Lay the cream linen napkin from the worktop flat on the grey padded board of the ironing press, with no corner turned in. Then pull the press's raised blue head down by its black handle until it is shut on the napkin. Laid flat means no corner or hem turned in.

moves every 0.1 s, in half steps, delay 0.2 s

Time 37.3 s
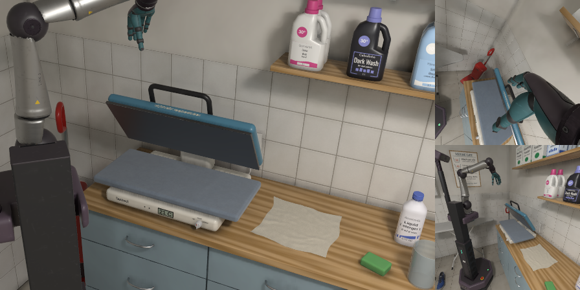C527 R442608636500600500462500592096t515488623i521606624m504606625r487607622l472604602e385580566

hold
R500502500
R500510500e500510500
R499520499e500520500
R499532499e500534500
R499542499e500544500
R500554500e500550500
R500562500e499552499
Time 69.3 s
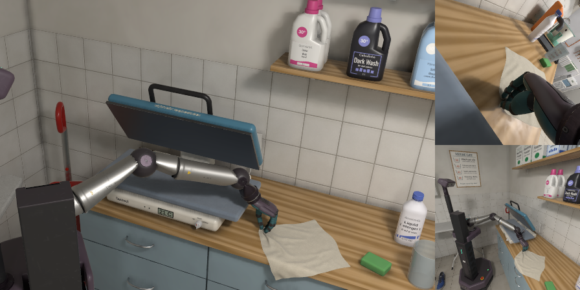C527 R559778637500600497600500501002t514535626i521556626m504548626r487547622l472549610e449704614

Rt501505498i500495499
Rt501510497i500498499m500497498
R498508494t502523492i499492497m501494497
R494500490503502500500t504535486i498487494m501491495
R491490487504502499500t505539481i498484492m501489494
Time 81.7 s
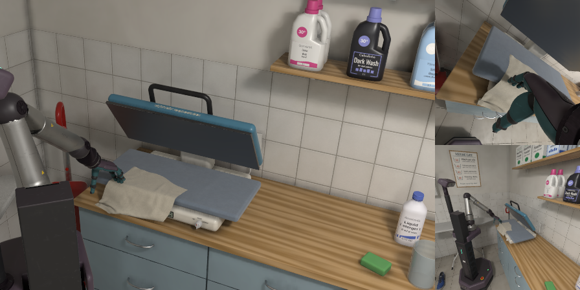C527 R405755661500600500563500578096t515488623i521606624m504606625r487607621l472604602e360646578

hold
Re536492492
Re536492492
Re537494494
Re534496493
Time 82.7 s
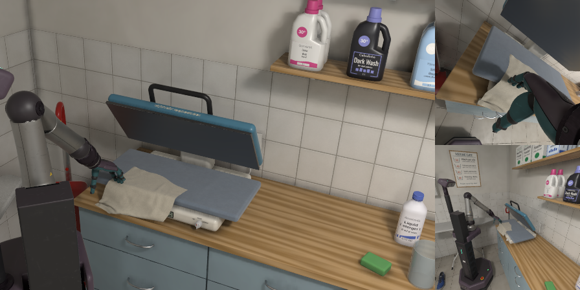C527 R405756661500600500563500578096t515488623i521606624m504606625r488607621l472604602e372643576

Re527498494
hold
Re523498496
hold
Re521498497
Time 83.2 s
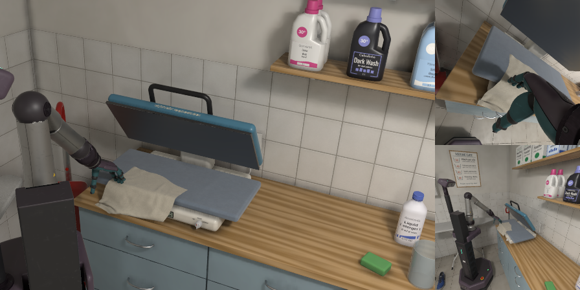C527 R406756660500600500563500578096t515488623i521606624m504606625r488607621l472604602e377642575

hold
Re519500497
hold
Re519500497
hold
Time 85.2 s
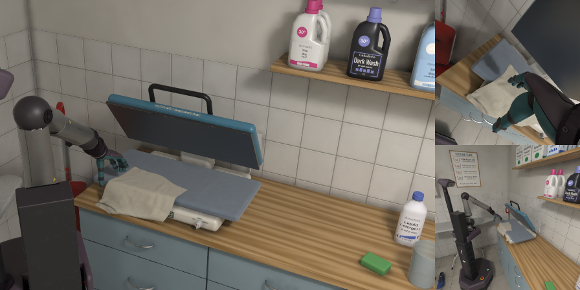C527 R412744659512599496533500594096t515488623i521606624m504606625r488607621l472604602e382642565

R548492506496458477500
R549496507496458477500
R549496507498460477500
R549496510500460476500
R549498510501458477500
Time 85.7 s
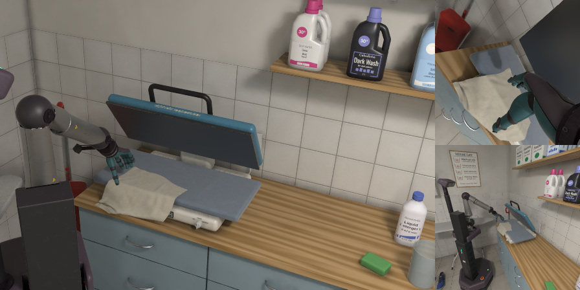C527 R422743661528596499503500600096t515488623i521606624m504606625r488607621l472604602e382642566

R548500511503458479500
R546502513507458481500
R546502515510458481500
R546506515510458481500
R546508515510456481500e552508516
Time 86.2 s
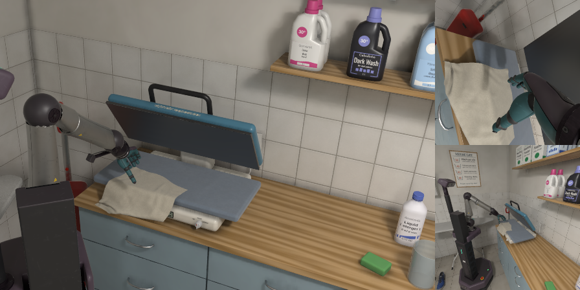C527 R432743664541591511474500597096t515488623i521606624m504606625r488607621l472604602e386642570

R547510514511456482500e557510516
R549510513511458482500e563512516
R547514514514458482500e565514519
R547516514515458484500
R549520513516458485500
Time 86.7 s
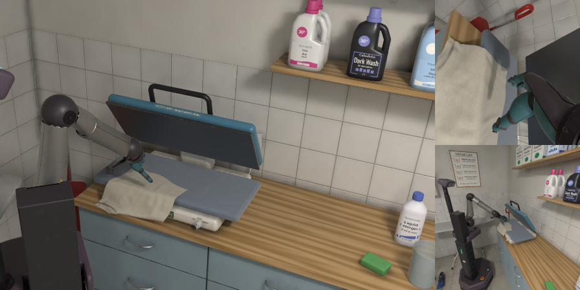C527 R441744667545584529448499585096t515488623i521606624m504606625r488607621l472604602e397644574

R549520513518458487500
R538516509513468491500
R522510504507482493500
hold
hold
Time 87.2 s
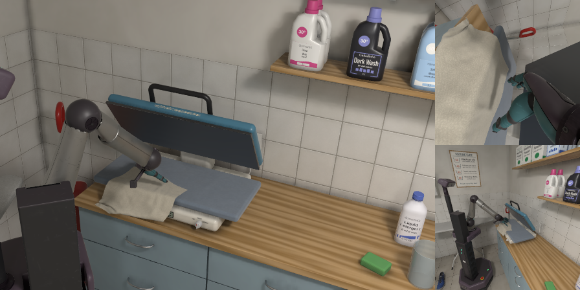C527 R452748672541575552424497565096t515488623i521606624m504606625r488607621l472604602e412648578

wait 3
R497498500
hold
hold
R497498500
hold
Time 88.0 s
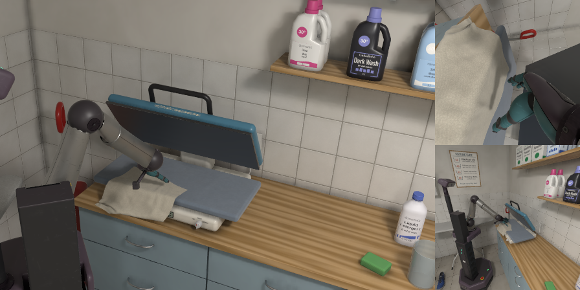C527 R452748672541574553423497564096t515488623i521606624m504606625r488607621l472604602e413649579

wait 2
R498512494e515504492
R495526488e544514469
R494534487e573526446
R496534487e583534437
R496528490e574536445
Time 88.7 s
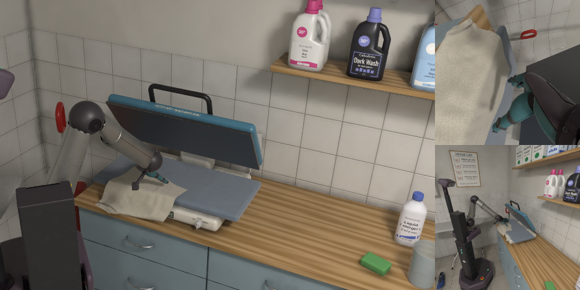C527 R452749672541574553423497564096t515488623i521606624m504606625r488607621l472604602e415650577

R498524494e561534457
R497516497e538524474
Re521514487
hold
R497502500i500499500
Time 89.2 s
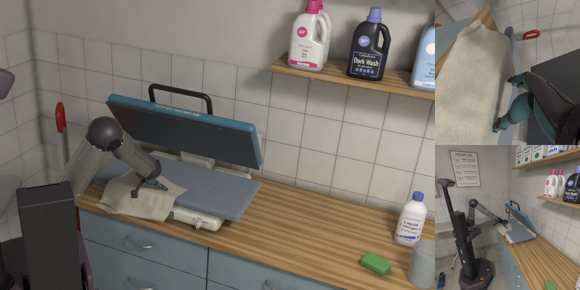C527 R451756670541574553423497564096t515488623i521606624m504606625r488607621l472604602e430656567

Rt501500500
hold
Ri501499501
Rt502500500
Ri502498501
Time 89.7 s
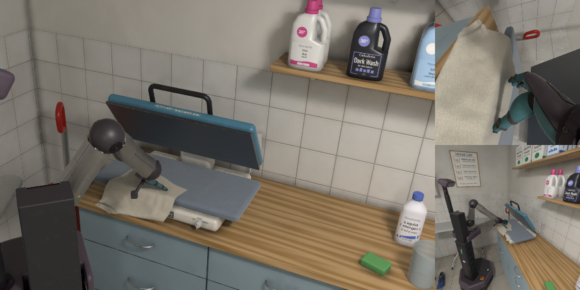C527 R451756669541574553423497564096t514487623i520606624m504606625r488607621l472604602e431657566

hold
Rt502501500
hold
hold
hold
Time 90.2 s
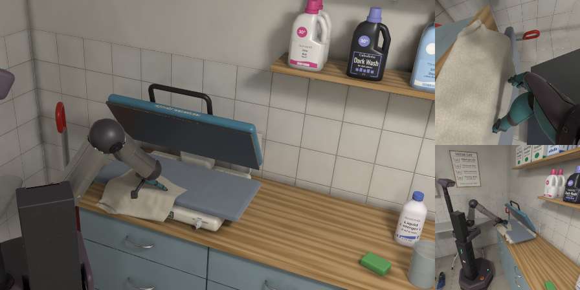C527 R451756670541574553423497564096t515487623i521606624m504606625r488607621l472604602e431657566

Rt502501500i502498500
hold
Rt502502500
Ri502497501
Rt502504501i502494502
Rt502504502i501492503
Rt502503501i501491503
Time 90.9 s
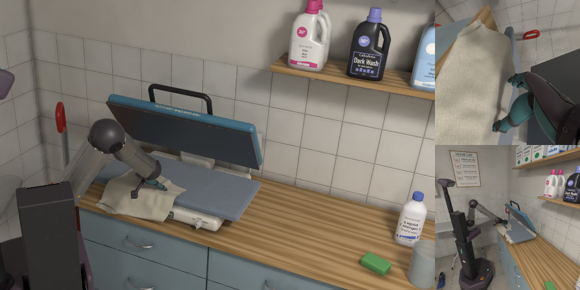C527 R451756670541574553423497564096t515489622i521606623m504606625r488607621l472604602e431657566

hold
Rt502501500
Rt502501500
Ri502495501
hold
Ri502495501
Ri502494502
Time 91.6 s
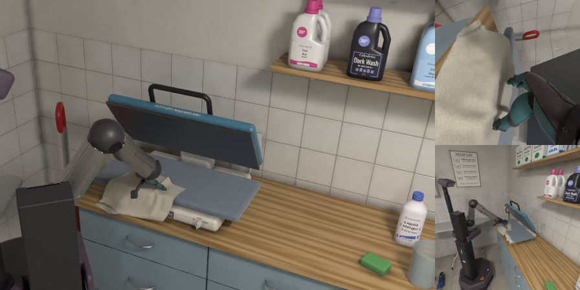C527 R451756670541574553423497564096t516492623i521600625m504606625r488607621l472604602e430657566

Ri502493502
hold
Ri502495501
hold
hold
Ri502496501
hold
hold
Ri502496501
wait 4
Ri502497500
hold
Rt501501501i502496501
hold
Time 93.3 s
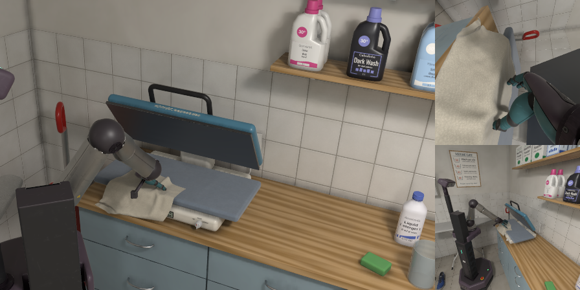C527 R451756670541574553423496564096t516492623i521599626m504606625r488607621l472604602e430657566

hold
Rt501501500i502495501
Rt501500499i502494501
hold
Ri502493502
Ri502492502
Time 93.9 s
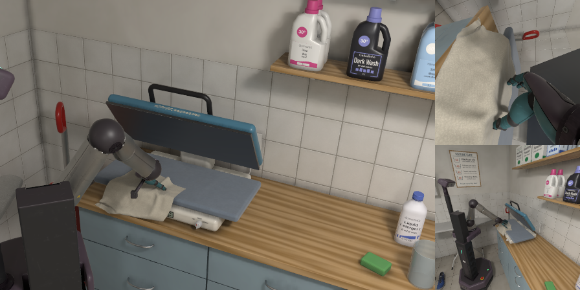C527 R451756670541574553423496564095t516492623i521599626m504606625r488607621l472604602e430657566

hold
Ri502494501
Ri502495501
hold
hold
hold
hold
hold
Ri503495501
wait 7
R511506509499498499500
R520508520499496499500t500501500
R529508530499494499500t500501500
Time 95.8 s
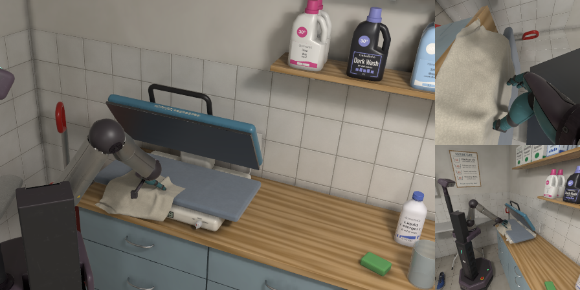C527 R451756670541574554423496564095t516492623i521598626m504606625r488607621l472604602e431657566

R533508535497494497500i502495501
R535508536499492496500
R536508538499494496500
R537508539499494496500t500497500i501495501
R539508540499494496500t500496500
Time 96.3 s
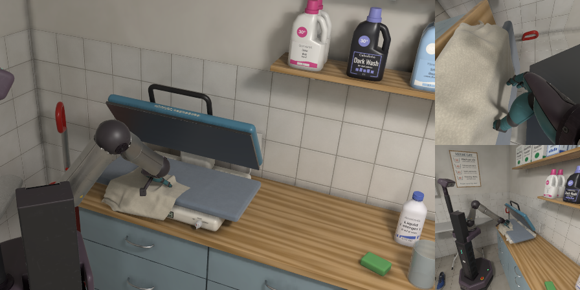C527 R456756675538574556420496560094t516492623i521598626m504606625r488607621l472604602e434659570

R539508540497494497500
R539508540499494496500t500498500i502494501
R537508542500494497500
R540508542500494497500
R540508542497494497500
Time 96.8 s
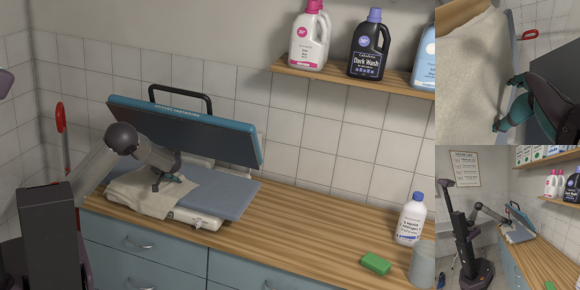C527 R463756683536573558417496556096t515488622i520597626m504606625r488607621l472604602e438664577

R539508540497494497500
R527508530i503495502
R516508518
Ri503495501
R501508501499500496500t501501500i503497500
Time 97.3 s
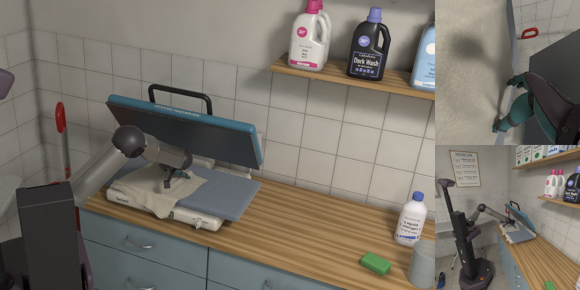C527 R471756692533573560415495552096t515488622i520597627m504606625r488607621l472604602e442670584

Rt501502500i503500499
R501508499t501501501i503504499
Ri503506498
Rt501500500i503507498
Ri504509497
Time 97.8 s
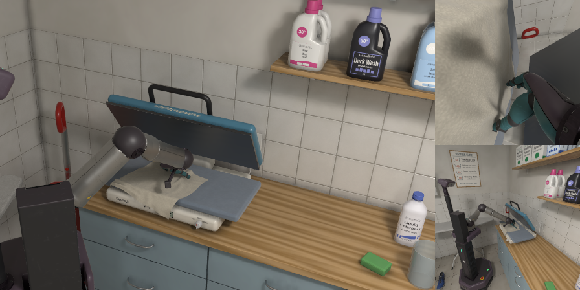C527 R471756692533572561414496552096t515488623i521596627m504606625r488607621l472604602e443670585

Ri504509497
Rt501501500i504510497
Ri504510496
Rt501502500
Rt502501500i503507497
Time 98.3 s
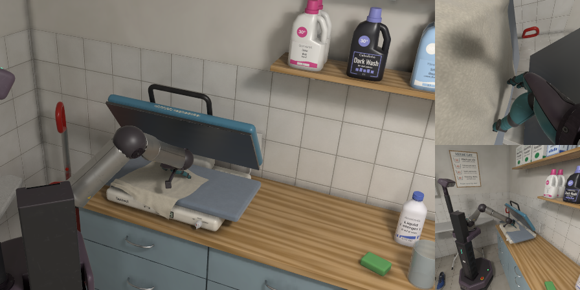C527 R472756692534572561415496552096t515489623i521601626m504606625r488607621l472604602e443670585

Rt503501500
hold
hold
hold
hold
Rt503500500
hold
Rt504500500
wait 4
Ri502505498
hold
Rt504500500
Rt505500501
Ri502503499
Ri502502499
hold
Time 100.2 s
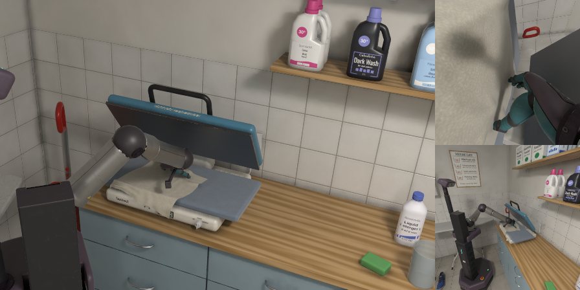C527 R472756692534572560415497552096t515491623i521608623m504606625r488607621l472604602e443670585

Rt505500500i502501500
Ri502500500
Rt505501500i501499501
hold
Ri501498501
Rt505500500
Ri501497501
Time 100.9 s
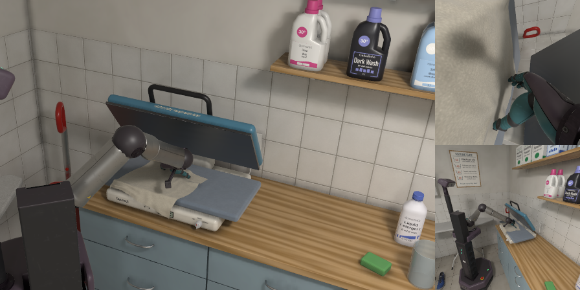C527 R471756692534572560415497552096t515491623i521608623m504606625r488607621l472604602e442670585

hold
Ri501497501
hold
Ri501497501
hold
Rt506501500i501496501
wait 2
Ri502495501
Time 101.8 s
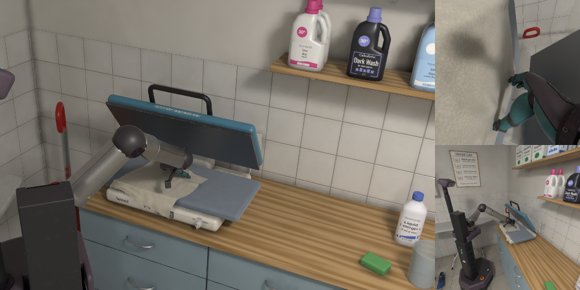C527 R471756692534572560414497552096t515491623i521606624m504606625r488607621l472604602e443670585

hold
Ri502494502
Rt505501500i501493502
Ri501491503
Rt504501500i501490503
Ri502490502
Ri502490502
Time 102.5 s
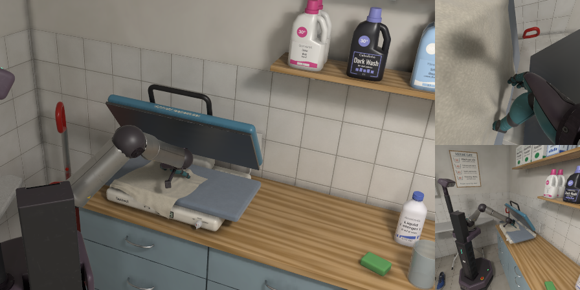C527 R471756692534572560414497552096t516491622i520602625m504606625r488607621l472604602e443670585

Ri502491502
Rt503501500i502493502
hold
Ri503494501
hold
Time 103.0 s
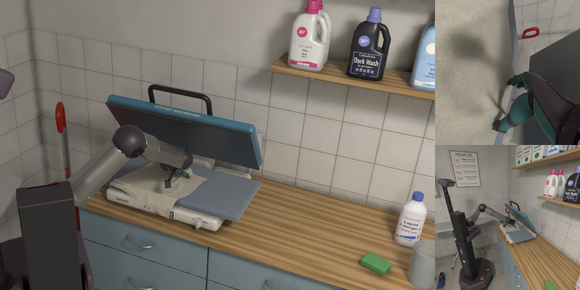C527 R471756692534572561414497552096t516491622i520598626m504606625r488607621l472604602e443670585

hold
Rt502501501i503493502
Ri503492502
Ri503493502
Ri503495501
Ri503496500
Ri504497500
Ri504498500
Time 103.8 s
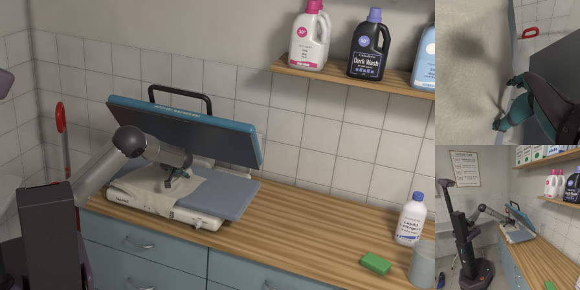C527 R471756692534572561415496552095t516491623i520596627m504606625r488607621l472604602e443670585

Ri503495502
hold
Ri503495501
Ri504498500
Ri504500500
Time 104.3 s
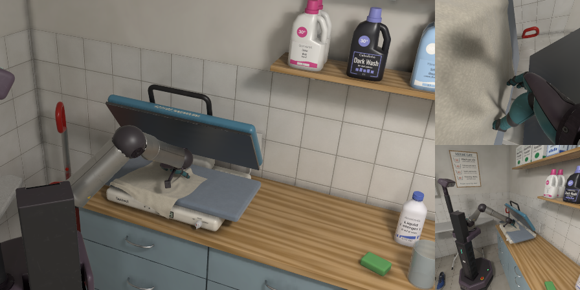C527 R471756692534572561415496552095t516492623i520597627m504606625r488607621l472604602e443670585

Ri504500500
hold
Ri504500500
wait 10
Ri503500500
hold
hold
Ri503499500
hold
Ri503498501
Ri503497501
hold
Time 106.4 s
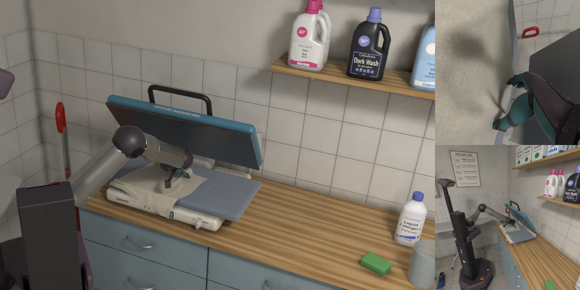C527 R471756692534572561415496552095t516492623i521599626m504606625r488607621l472604602e443670585

Ri503499500
R500508508499494499500
R502508520500490497500i503498501
R504508531503486497500i503497501
R505508536503484497500t502500500
R506508537502484496500i502499500
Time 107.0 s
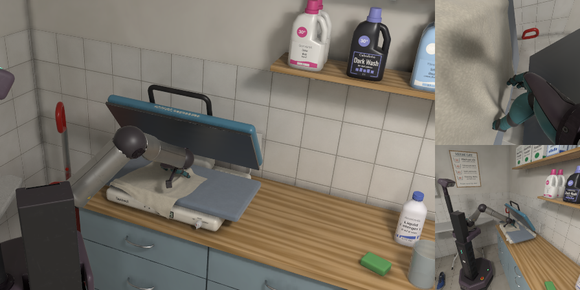C527 R471756693533572561414496551096t517491623i521598626m504606625r488607621l472604602e443671585

R506508537502484496500
R505508539502484496500
R504506537503484497500i502498501
R504506537504484496500i502497501
R505506536504484496500
